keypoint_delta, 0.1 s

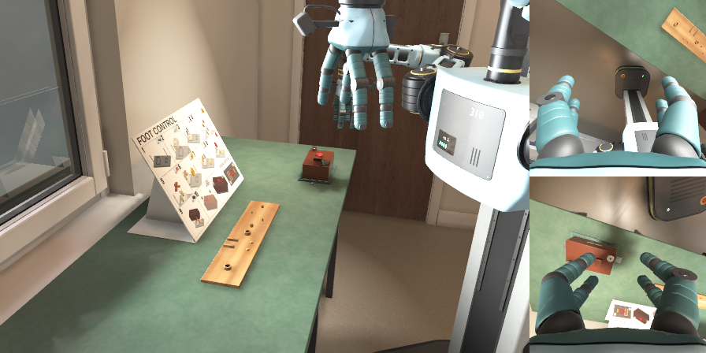R 254 406 1400, 0 100 0, 4 0 -100, 59, tips 19 -38 131, 19 37 131, -19 37 131, -19 -37 131. L 127 165 648, 0 100 0, -26 0 97, 112, tips 19 66 131, 19 -66 131, -19 -66 131, -19 66 131. Base. Camera 617, 1 39 92, 100 -2 0

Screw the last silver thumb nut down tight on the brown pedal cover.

done
